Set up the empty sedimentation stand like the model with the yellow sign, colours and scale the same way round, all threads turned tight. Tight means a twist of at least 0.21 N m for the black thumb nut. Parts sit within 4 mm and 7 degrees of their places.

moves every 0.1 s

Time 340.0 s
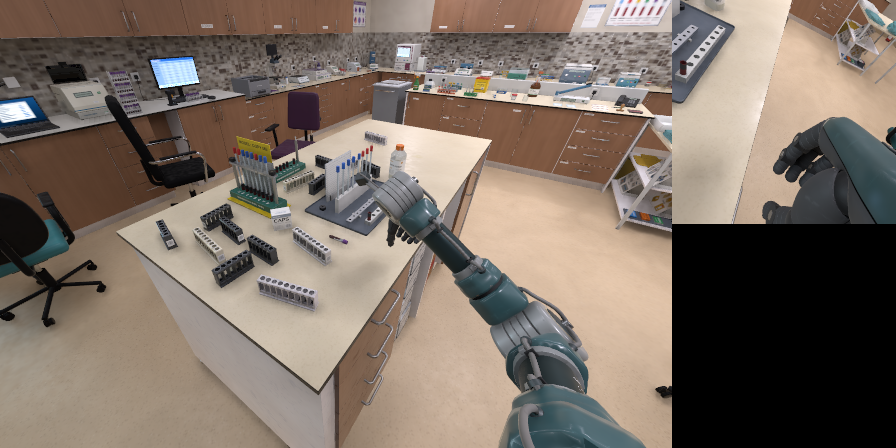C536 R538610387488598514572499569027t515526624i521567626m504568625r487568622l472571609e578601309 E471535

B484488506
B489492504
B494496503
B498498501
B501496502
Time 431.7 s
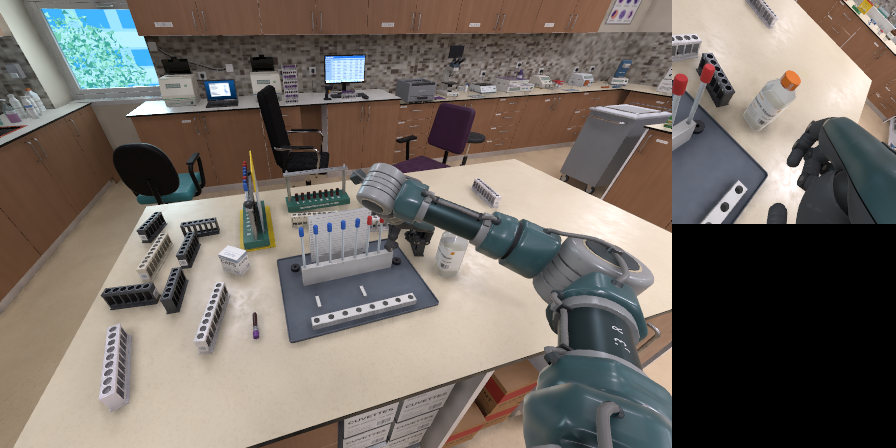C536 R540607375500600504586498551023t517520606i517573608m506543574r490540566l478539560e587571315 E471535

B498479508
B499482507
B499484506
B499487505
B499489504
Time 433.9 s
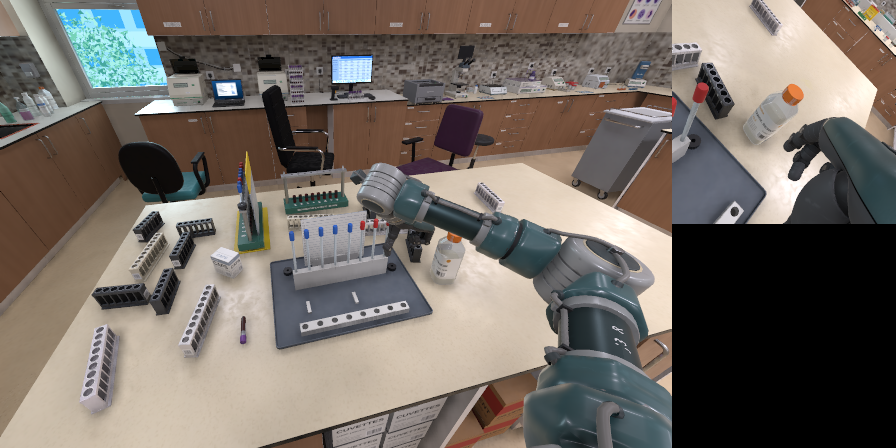C536 R540607375500600504586498551080t517496624i520603625m505580623r490540566l478539560e587571315 E471535

Rt498492499i503503499m501525502
Rm501511500
Rt498499500
Rm500503500
hold
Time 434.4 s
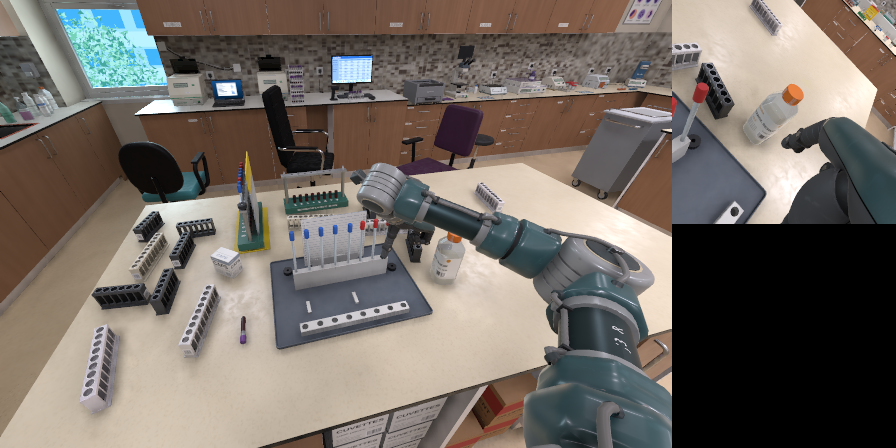C536 R540607375500600504586498551096t515488623i523602626m506606626r490540566l478539560e587571315 E471535

R502500501500496500500t500510502i501497500m500494500
R505501507500489500500t500512502i501492500m500489500
R508504512500483500500t500511501i501492500m500488500
R509510516501480501500t500510500m500489500
R510515517501478501500t500509500i500494499m500488500
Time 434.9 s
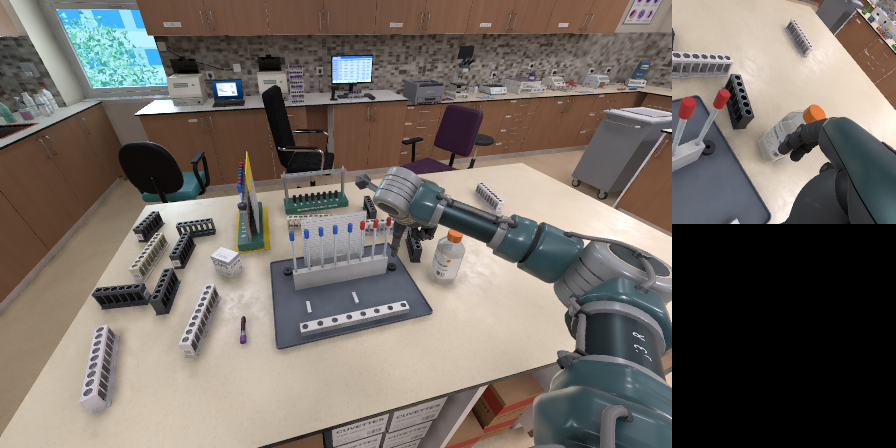C536 R544610382499600503570499571075t515503625i524592626m506592626r490540566l478539560e592569311 E471535

R510517517500477501500t500510500i500491500m500488500
R510518517500477500500t500510500i500491500m500488500
R510518518501477501500t500509500i500490500m500488500
R510519518501477501500t500509500i500491500m500495500
R510519517501478501500t500507500i500495500m500494500
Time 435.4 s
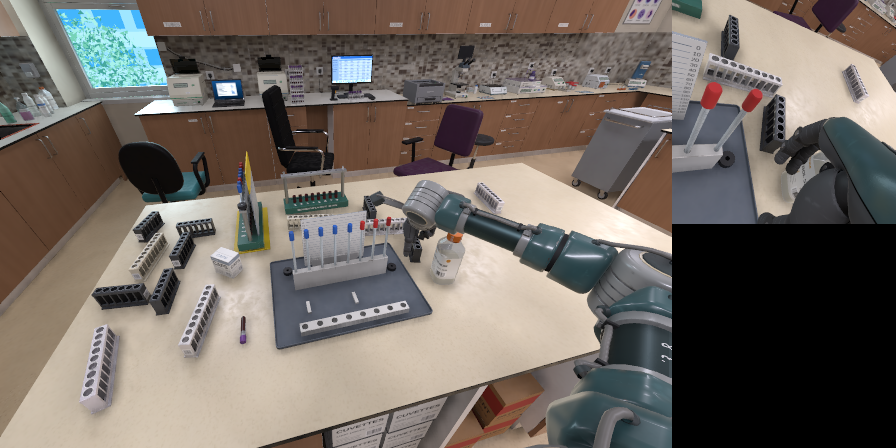C536 R549620392497600502535500594045t515517625i524578626m506576626r490540566l478539560e598568305 E471535

R508520517501478501500t500502500i500494500m500497500
R507520518501477501500t500499499i500498499m500499499
R505520519500477501500t500504499i500494499m500497499
R503521519500477501500t500502500i500499500m500499500
R498522520501477501500t500502500
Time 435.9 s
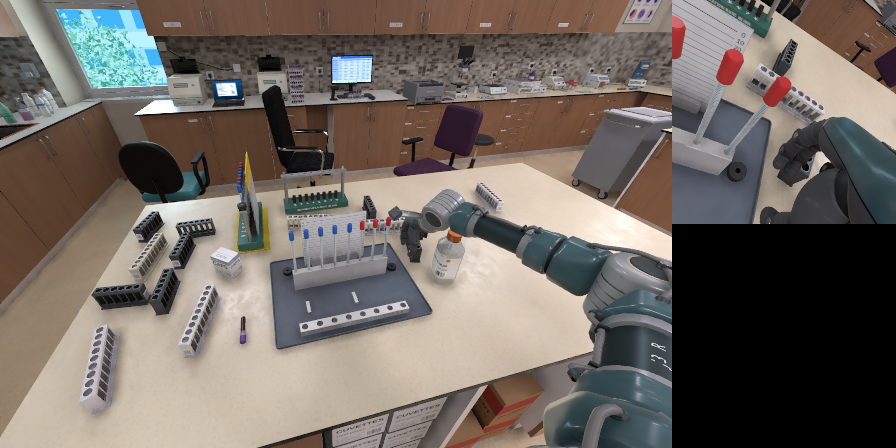C536 R552632402495600499493500600037t515520624i524572626m506572625r490540566l478539560e597570305 E471535

R493524520501478501500i500501500m500501500
R487524520500479501500m500501500
R482523520500481501500e470518523
R483521516501485500500
R489520508501491500500
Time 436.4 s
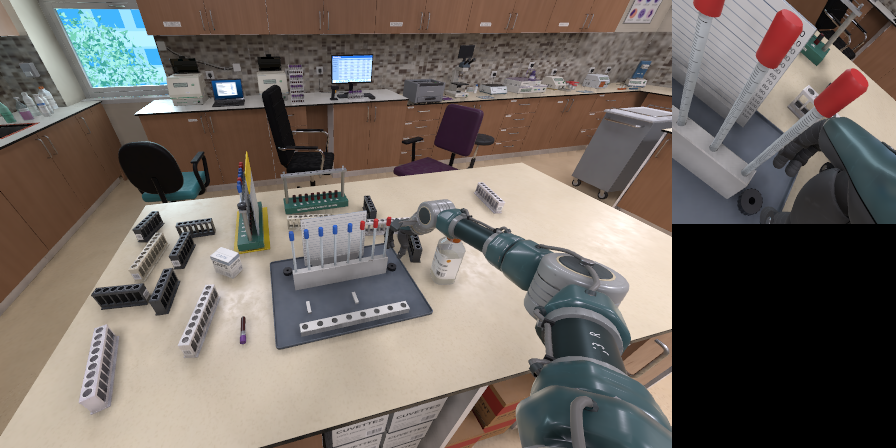C536 R545644413495600497461500592038t515520624i524573625m506573625r490540566l478539560e585578314 E471535

R496515501
R500506498
hold
R499499498
hold
